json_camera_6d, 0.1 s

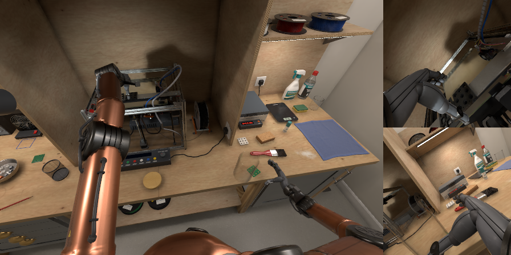R 378 224 844, -90 -22 38, 43 -65 63, 81, tips 12 -31 89, 18 110 89, 3 111 91, -10 111 88. L -305 -186 800, -4 49 87, 16 87 -47, 81, tips 12 11 103, 18 -89 104, 3 -89 105, -10 -90 102. Camera 871, 0 -70 -72
{"right": {"position": [0.378, 0.224, 0.844], "rotation": [-0.112, -0.725, -0.680, 0.426, -0.653, 0.626], "gripper": 0.081, "thumb": [0.012, -0.031, 0.089], "index": [0.018, 0.110, 0.089], "middle": [0.003, 0.111, 0.091], "ring": [-0.010, 0.111, 0.088]}, "left": {"position": [-0.305, -0.186, 0.800], "rotation": [0.986, -0.117, 0.115, 0.158, 0.866, -0.474], "gripper": 0.081, "thumb": [0.012, 0.011, 0.103], "index": [0.018, -0.089, 0.104], "middle": [0.003, -0.089, 0.105], "ring": [-0.010, -0.090, 0.102]}}

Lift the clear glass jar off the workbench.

{"right": {"position": [0.374, 0.225, 0.847], "rotation": [-0.112, -0.725, -0.680, 0.426, -0.653, 0.626], "gripper": 0.081, "thumb": [0.013, -0.031, 0.089], "index": [0.018, 0.110, 0.089], "middle": [0.003, 0.111, 0.091], "ring": [-0.010, 0.110, 0.088]}, "left": {"position": [-0.305, -0.185, 0.802], "rotation": [0.986, -0.117, 0.115, 0.158, 0.866, -0.474], "gripper": 0.081, "thumb": [0.012, 0.011, 0.103], "index": [0.018, -0.089, 0.105], "middle": [0.003, -0.089, 0.105], "ring": [-0.010, -0.090, 0.102]}}
